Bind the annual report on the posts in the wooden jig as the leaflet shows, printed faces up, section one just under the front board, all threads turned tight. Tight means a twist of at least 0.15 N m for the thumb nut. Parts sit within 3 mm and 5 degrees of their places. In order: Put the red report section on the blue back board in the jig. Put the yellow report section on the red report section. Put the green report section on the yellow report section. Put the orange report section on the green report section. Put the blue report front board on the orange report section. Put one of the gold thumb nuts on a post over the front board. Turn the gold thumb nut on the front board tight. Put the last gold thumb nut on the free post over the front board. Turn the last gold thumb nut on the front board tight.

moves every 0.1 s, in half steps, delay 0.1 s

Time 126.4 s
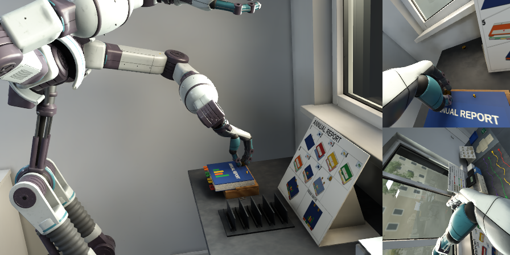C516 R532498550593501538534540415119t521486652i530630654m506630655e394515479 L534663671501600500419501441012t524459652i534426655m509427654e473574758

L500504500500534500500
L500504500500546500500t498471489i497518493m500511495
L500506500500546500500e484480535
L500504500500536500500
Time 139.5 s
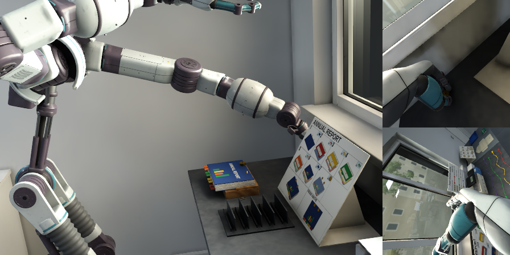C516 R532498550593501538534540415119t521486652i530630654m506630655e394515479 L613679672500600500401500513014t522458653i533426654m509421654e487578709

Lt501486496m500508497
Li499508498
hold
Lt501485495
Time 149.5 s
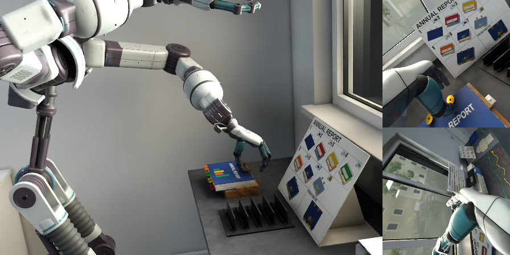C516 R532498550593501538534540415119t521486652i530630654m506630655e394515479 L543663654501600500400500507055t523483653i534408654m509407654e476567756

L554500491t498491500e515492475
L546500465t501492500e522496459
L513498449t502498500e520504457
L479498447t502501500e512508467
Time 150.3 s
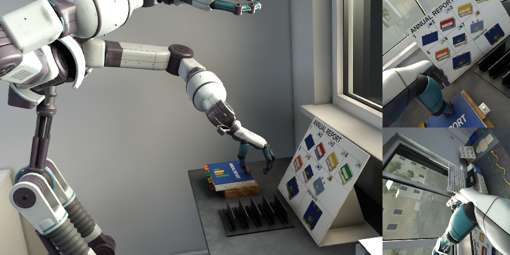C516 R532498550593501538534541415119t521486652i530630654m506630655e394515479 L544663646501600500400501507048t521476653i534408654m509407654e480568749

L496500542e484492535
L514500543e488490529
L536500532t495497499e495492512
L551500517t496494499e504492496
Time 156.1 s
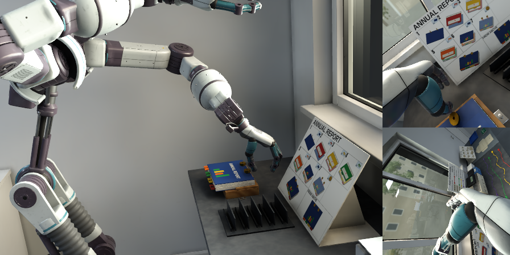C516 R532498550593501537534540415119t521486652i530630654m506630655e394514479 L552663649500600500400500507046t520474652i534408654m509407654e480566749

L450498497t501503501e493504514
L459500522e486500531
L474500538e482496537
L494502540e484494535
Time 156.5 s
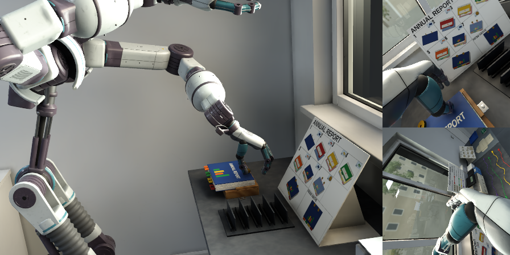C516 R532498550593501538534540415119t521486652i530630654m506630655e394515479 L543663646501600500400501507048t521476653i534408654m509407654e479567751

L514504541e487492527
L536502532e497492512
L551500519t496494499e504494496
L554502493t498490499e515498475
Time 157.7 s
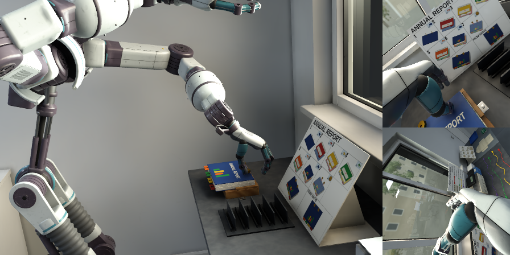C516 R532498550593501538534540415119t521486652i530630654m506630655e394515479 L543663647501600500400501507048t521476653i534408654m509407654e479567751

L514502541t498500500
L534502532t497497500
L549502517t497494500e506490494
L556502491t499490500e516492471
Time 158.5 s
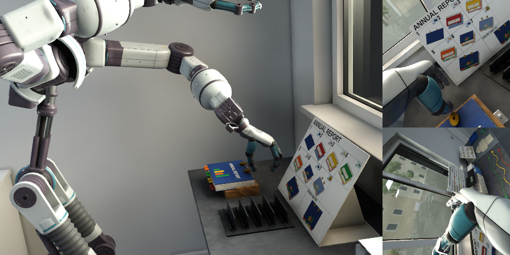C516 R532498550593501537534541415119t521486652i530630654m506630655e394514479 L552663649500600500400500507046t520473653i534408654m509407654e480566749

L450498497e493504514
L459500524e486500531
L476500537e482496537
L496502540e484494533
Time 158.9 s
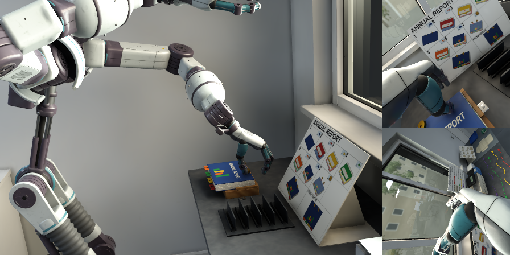C516 R532498550593501538534540415119t521486652i530630654m506630655e394515479 L543662646501600500400501507048t521476653i534408654m509407654e479567751

L514504541e489494527
L534502532e497492512
L549502519t497494499e504494496
L554498495t498491499
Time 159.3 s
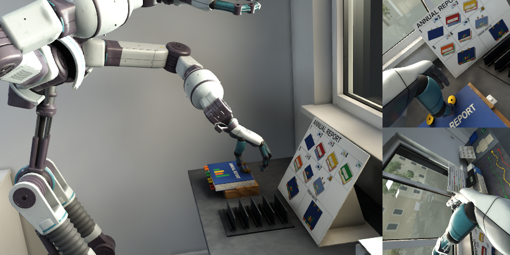C516 R532498550593501538534541415119t521486652i530630654m506630655e394515479 L544663654500600500400500507055t522483654i534408654m509407654e477566756

L541502476t501490499
L525502475t502496500
L515498485t502500500
L506498496t501502500
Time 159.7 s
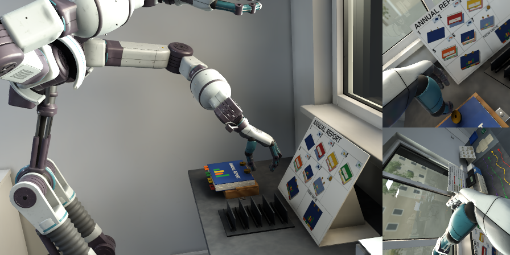C516 R532498550593501537534541415119t521486652i530630654m506630655e394514479 L553663651500600500400500507046t520474653i534408654m509407654e479566751

hold
hold
hold
hold
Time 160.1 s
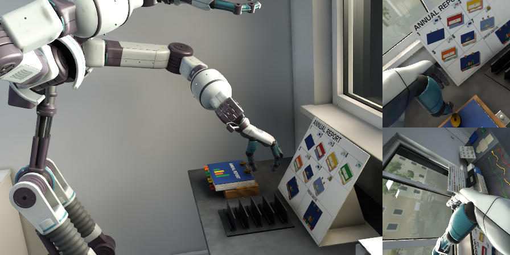C516 R532498551593501538534540415119t521486652i530630654m506630655e394515479 L553663651500600500400500507048t521476653i534408654m509407654e480566750

hold
L485498475
L469500456e511504475
L456500470e504502492
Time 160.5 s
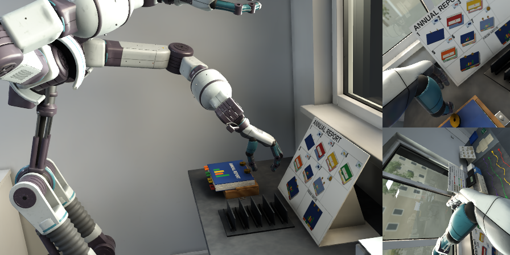C516 R532498551593501538534540415119t521486652i530630654m506630655e394515479 L552663649500600500400500507048t521476653i534408654m509407654e480566749

L454500503e491500519
L463500520e488498529
L479502525
L491504527t498503501
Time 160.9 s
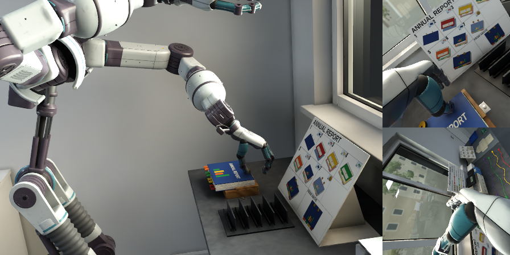C516 R532498550593501538534541415119t521486652i530630654m506630655e394515479 L544662647501600500400501507046t523474653i534408654m509407654e479566751

L498502528t496503501
L506504528
L506504528t494498500
L487502523t494496499
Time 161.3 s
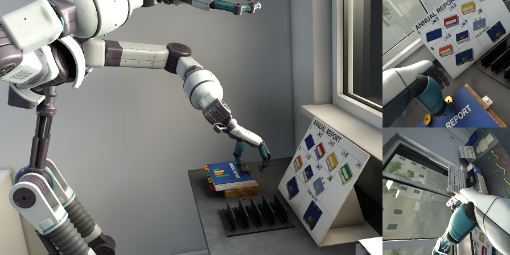C516 R532498550593501538534540415119t521486652i530630654m506630655e394515479 L542663651500600500400500507053t524481654i534408654m509407654e477566755

L465502512t495494499e491496519
L465502480t500497499e504500492
L483500451t502499500e516506465
L509498441t503500500e523508451
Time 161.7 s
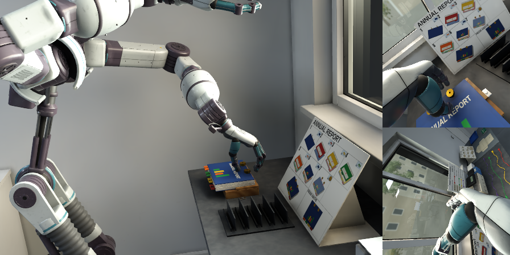C516 R532498551593501538534540415119t521486652i530630654m506630655e394515479 L537663653501600500400501507048t518476653i534408654m509407654e476566758

L527502454e521506455
L535502486e511500477
L533500516e500494502
L516498529
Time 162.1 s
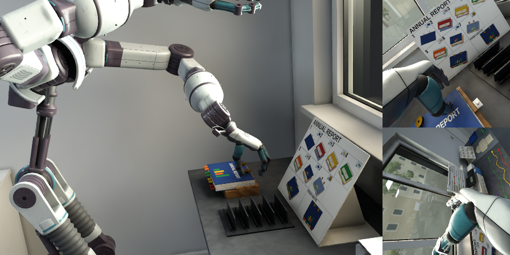C516 R532498550593501537534541415119t521486652i530630654m506630655e394515479 L541663644500600500400500507048t521476653i534408654m509407654e480567749

L495498526
L493500526
L497500526t496500500
L506502528t495499500
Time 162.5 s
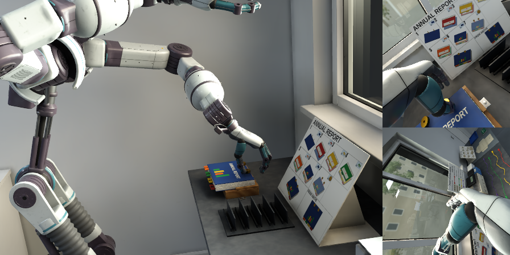C516 R532498550593501538534540415119t521486652i530630654m506630655e394515479 L542663649500600500400500507050t525478653i534408654m509407654e478567753

L506502528t494497500
L485502525t493494499e491494521
L465502512t495493499e491496519
L465500478t500497499e502504494
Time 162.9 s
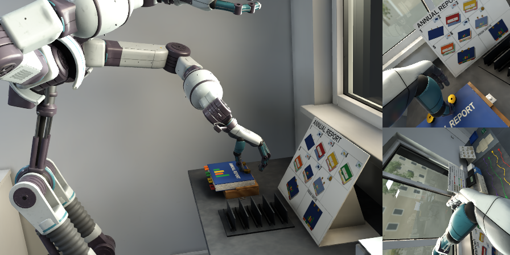C516 R532498551593501538534540415119t521486652i530630654m506630655e394515479 L541663654500600500400500507050t520478653i534408654m509407654e476566757

L483498451t502500500e516508467
L507500442t503501500e523508453
L527502454e521506455
L537498486e511498477
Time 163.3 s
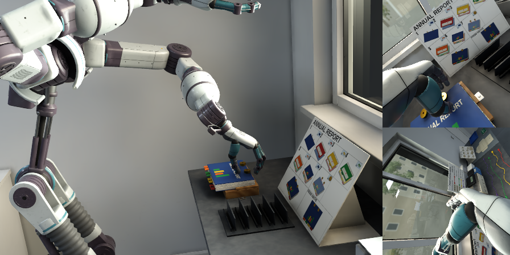C516 R532498550593501537534540415119t521486652i530630654m506630655e394515479 L537663647500600500400500507047t520475653i534408654m509407654e478567752

L531500518e500494502
L514500529
L495500526
L493500524t498500500
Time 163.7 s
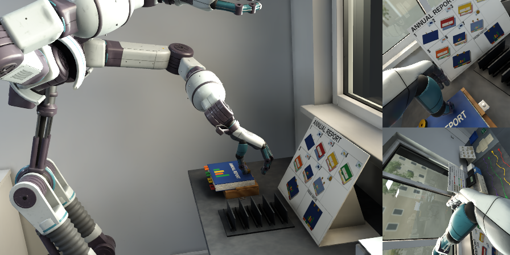C516 R532498550593501538534540415119t521486652i530630654m506630655e394515479 L543663647500600500400500507048t524476653i534408654m509407654e479567751

L497500526t496500500
L506502528t494499500
L506502528t493498500
L491504525t492496500
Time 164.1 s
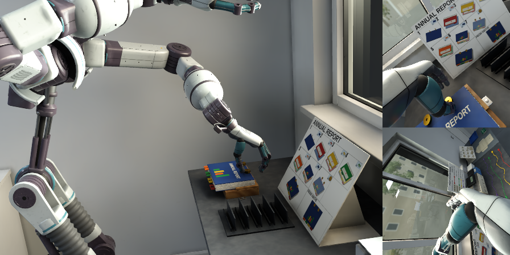C516 R532498550593501538534541415119t521486652i530630654m506630655e394515479 L542662650500600500400500507051t526479653i534408654m509407654e477567755

L475504519t492493499e489496521
L470502508t499497500
L482498503t502500500
Lt503501500
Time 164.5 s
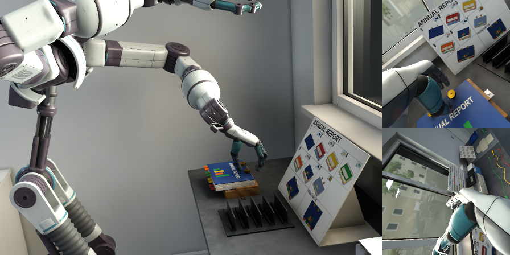C516 R532498551593501538534540415119t521486652i530630654m506630655e394515479 L539663655500600500400501507048t518475653i534408654m509407654e475566759

hold
L500500500
Lt501500500
L500500500
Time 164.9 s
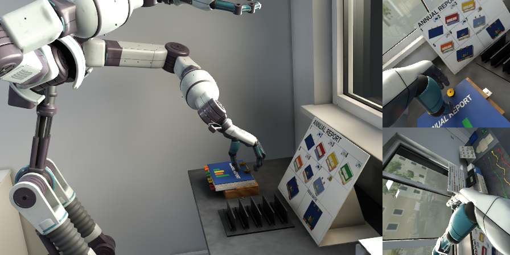C516 R532498550593501538534540415119t521486652i530630654m506630655e394515479 L537663655500600500400500507048t521476653i534408654m509407654e475566759

hold
L500500500
hold
L500500502
hold
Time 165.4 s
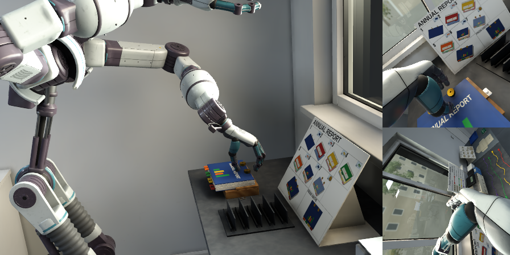C516 R532498550593501538534540415119t521486652i530630654m506630655e394515479 L537663655500600500400500507049t521476653i534408654m509407654e475566759

hold
hold
L500500494500484500500t500497500i500502500m500503500
L497500490500466500500t500495500i500504500m500505500
L497504484500446500500e519528449
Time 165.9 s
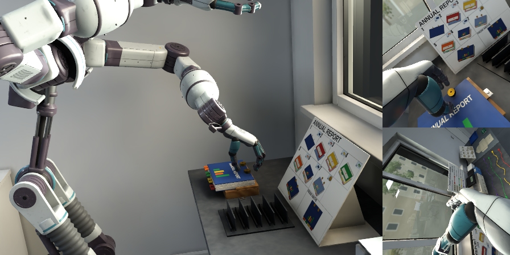C516 R532498551593501538534540415119t521486652i530630654m506630655e394515479 L538663655500600500400500503048t521476653i534408654m509408654e475567758

L497504480500430500500t500496500i500503500m500505500e526534428
L497502482502422500500t500496500i500503500m500505500e526542420
L495504488504422502500i500503500e520546421
L496502492504432500500t500496500i500503500m500505500e514540429
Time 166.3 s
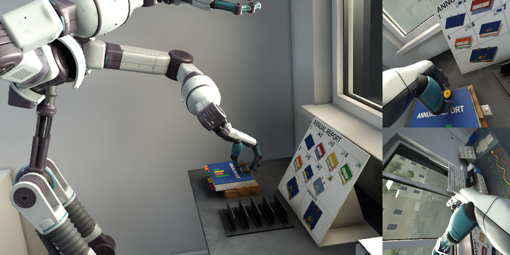C516 R532498550593501537534540415119t521486652i530630654m506630655e394514479 L537663652500600499410500456037t521471653i534412654m509414654e479575746

L498502496502446500500t500496500i500503500m500505500e509530443
L496506498502466500500t500496500i500503500
Lt500496500i500503500m500505500
Lt500496500i500503500m500505500
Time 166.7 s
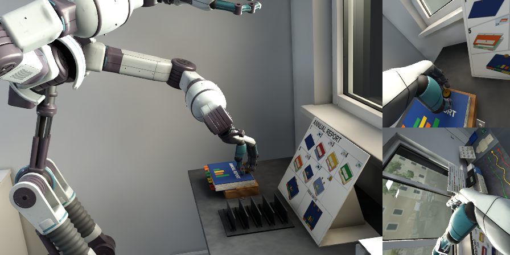C516 R532498550593501537534540415119t521486652i530630654m506630655e394514479 L536663651500600499433499426029t521467653i534416654m509419654e481581735

Lt500496500i500503501m500499500
Lt500495500i500503501m500499500
Lt500495500i500504501
Lt500494500i500501500
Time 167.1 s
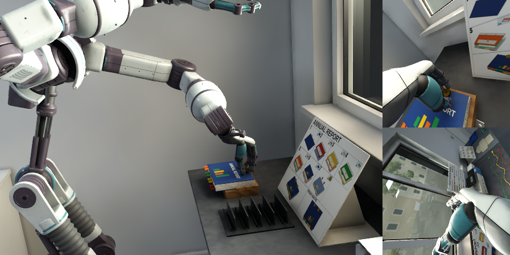C516 R532498550593501538534540415119t521486652i530630654m506630655e394515479 L536663651500600500435500424023t521463654i534419655m509420655e481582735

L500506500502504500500t500494499
L500506500502518500500t500493499
L500506502500534500500t500493499
L500506502500548500500e494474542
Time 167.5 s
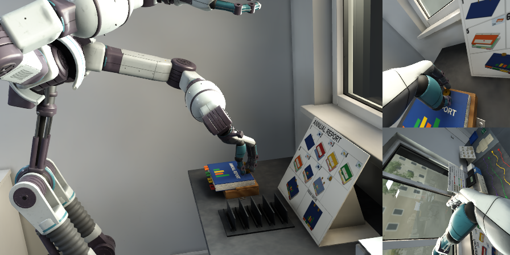C516 R532498550593501538534540415119t521486652i530630654m506630655e394515479 L536663651500600500429500430019t522458653i534419655m509420655e481581736

L500506504500558500500t499500500i500503499m500502499
L498506504500562500500t499489496i499509497m500507497e489466555
L498506504500562500500t500478492i498514496m499513495
L500504504500562500500t501469487i497516495m499517493e485468555
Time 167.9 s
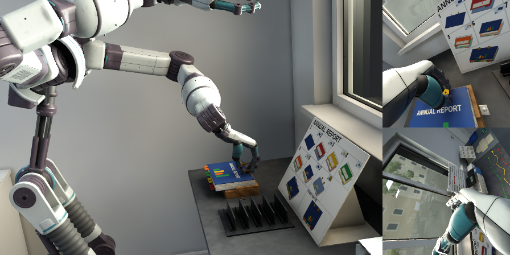C516 R532498550593501538534540415119t521486652i530630654m506630655e394515479 L536663651500600500406500465014t524456653i534422654m509421654e480574745

L500504504498560500500t499471487
L500504504498550500500m500514494
L500504502498536500500t496472488e489480527
L500504500500520500500i498516495m501512495
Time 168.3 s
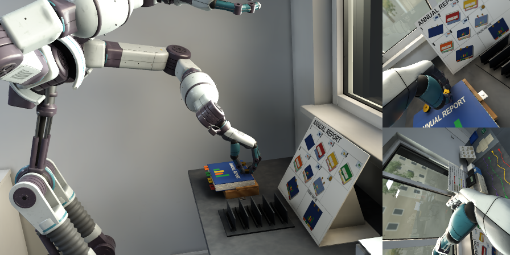C516 R532498551593501538534540415119t521486652i530630654m506630655e394515479 L536664651500600500400500503011t528455652i533422655m508424654e477569755

hold
hold
Lt494472488i498515495
hold
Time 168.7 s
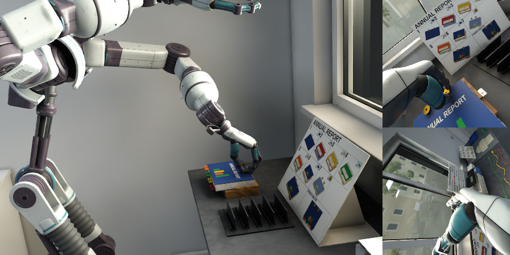C516 R532498550593501538534540415119t521486652i530630654m506630655e394515479 L536664652501600500400501508011t527455653i534423654m508424654e476567757

L500504498500508500500t493472488
L500504500500518500500
L500504500500528502500
L502504500500534502500t493472487i497514495
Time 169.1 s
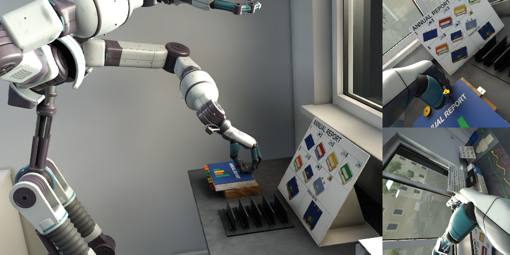C516 R532498550593501538534540415119t521486652i530630654m506630655e394515479 L536664652501600500401501517011t526455652i534423654m509423654e476566758

L502504500500530500500e497478514
L500502500498522500500
L500502500500512500500t493472488i498513496
L500502500500506500500
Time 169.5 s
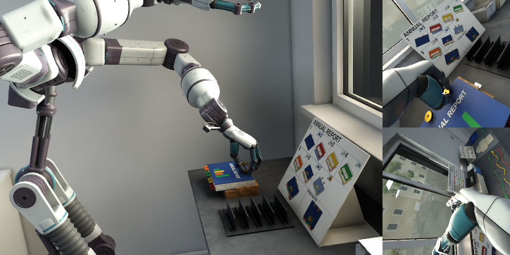C516 R532498550593501538534540415119t521486652i530630654m506630655e394515479 L536664652500600500406501535011t524455652i534423654m509423654e475562761

hold
hold
hold
L502504500500510500500
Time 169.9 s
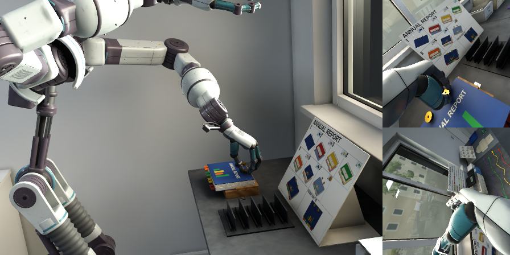C516 R532498550593501538534540415119t521486652i530630654m506630655e394515479 L536664652501600500407501536012t522455652i534424654m509422654e475562761

L502504500500520500500
L502504500500534500500
L502504500500542502500e508456500
L502502500500538502500
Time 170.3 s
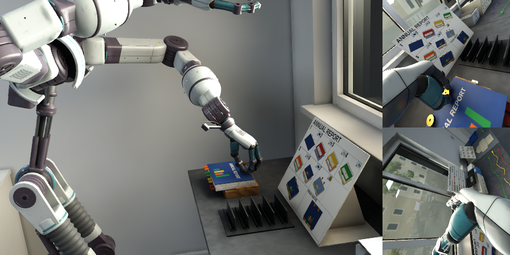C516 R532498551593501538534540415119t521486652i530630654m506630655e394515479 L536664652501600500415501552011t521455652i534424654m509422654e475559762

L502502500500528500500
hold
hold
L502502500500502500500
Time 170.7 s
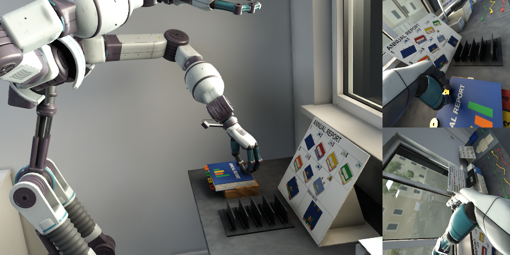C516 R532498550593501538534540415119t521486652i530630654m506630655e394515479 L536664652501600500424500565012t521455652i534424654m509422654e476553761

hold
Lt498478492i498509497m500511496
L502500498t499492498i499503499m500504499
L500498498t500501500i500499500m500499500
L500496498
L500496498500496500500i500499500m500499500
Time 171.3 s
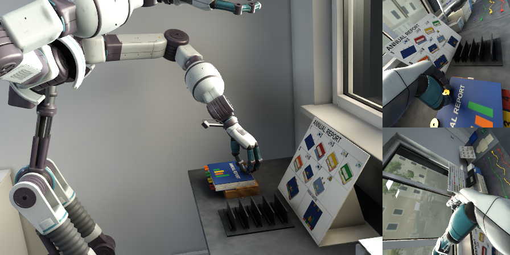C516 R532498550593501538534540415119t521486652i530630654m506630655e394515479 L536663652501600500424500565015t521457653i535423654m509421655e476552761

L500496498500476502500t500500499i500499500m500499500
L502498498500456502500t500501500i500497500m500497500e492544502
L502498498500440500500t500508500i500493500m500493500e496552494
L502500498500430498500t500514500i499490500m500491500
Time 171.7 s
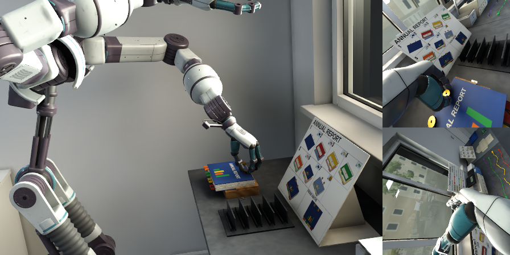C516 R532498550593501538534540415119t521486652i530630654m506630655e394515479 L536663652499600500411499546019t521460653i535421654m509419655e475557762

L502502498500426498500t501513500i499493500m500494500e508550467
L502500496502426498500t501507500m500498500
L500500498504428498500t500501500e519536445
L498504498504428500500
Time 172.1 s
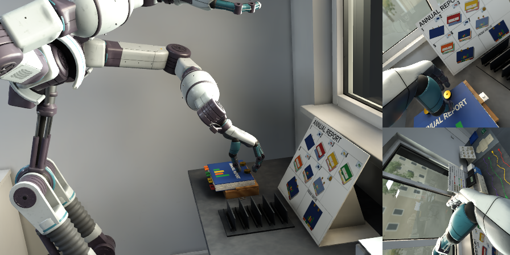C516 R532498550593501538534540415119t521486652i530630654m506630655e394514479 L537662651500600499400500494040t521472653i534413654m509412655e476568756

L500500500502428500500e519536439
L498500500502430500500
L500500500504438500500
L500502498504448500500e511524447
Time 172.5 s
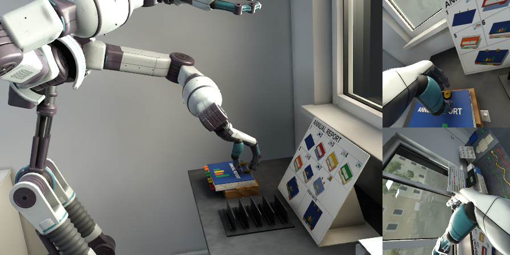C516 R532498550593501537534540415119t521486652i530630654m506630655e394514479 L537662651500600499417499445039t521471653i534413654m509412655e480576744

L500500498502468500500
L500500498502488500500
hold
hold
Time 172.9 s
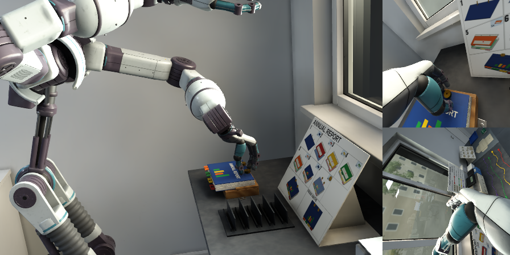C516 R532498550593501538534540415119t521486652i530630654m506630655e394514479 L537663651500600500429500430039t521471653i534413654m509412655e481580737

hold
hold
L500504498t500499500i500501500m500502499
L498506496t500496500i500504500m500506499
L498506496m500505500
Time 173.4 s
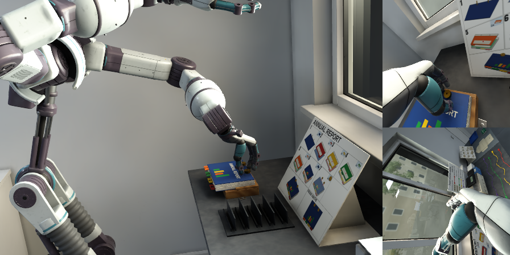C516 R532498550593501538534540415119t521486652i530630654m506630655e394515479 L537663651500600500429500430039t521471653i534413654m509412655e481580737

L500504496t500496500i500504500m500504500
L500504498t500497500i500504500m500504500
Lt501497500i500504500m500505500
Lt501497500i500504500m500501500
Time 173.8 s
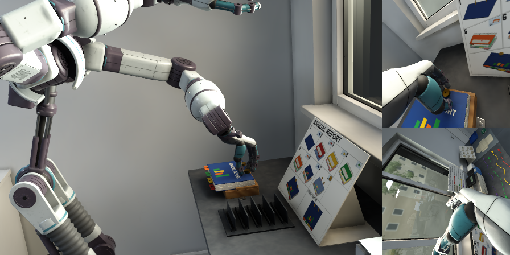C516 R532498550593501538534540415119t521486652i530630654m506630655e394514479 L536664650500600500429500430030t521468653i534418654m509418654e481580736

Lt501496500i500504500m500499500
Lt501495500i500502500
L500504500502502500500i500499500
L500504502502516500500t500495500i500499500
L500504502500532500500t500495500
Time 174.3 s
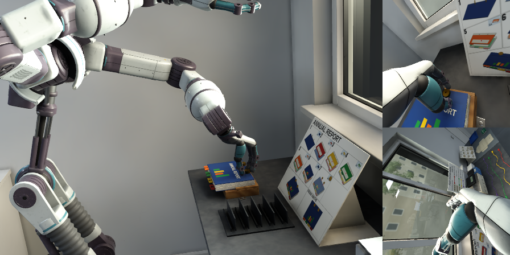C516 R532498550593501538534540415119t521486652i530630654m506630655e394515479 L536663650500600500427500431026t521465653i534420655m509418655e481580736

L500504504500546500500t500495500e494474542
L498506504500558500500t499495500
L498506504500562500500t499495500e487466555
L498504504500564500500t498496500
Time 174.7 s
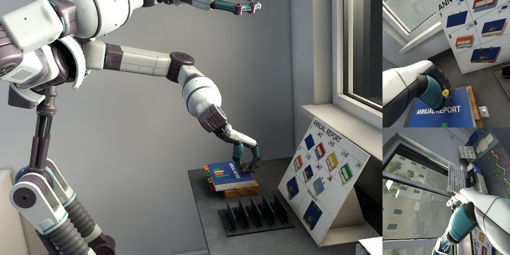C516 R532498550593501538534540415119t521486652i530630654m506630655e394515479 L536663650500600500408500462020t523458653i534420655m509417655e480575744

L500504506500564498500t498501500i500501500e483468555
L500506506498560500500t499491496i499507498m500506498
L500506506498548500500t499479492i498512497m500512496
L500504506498536500500t500470487i498515495m499515494e490480529
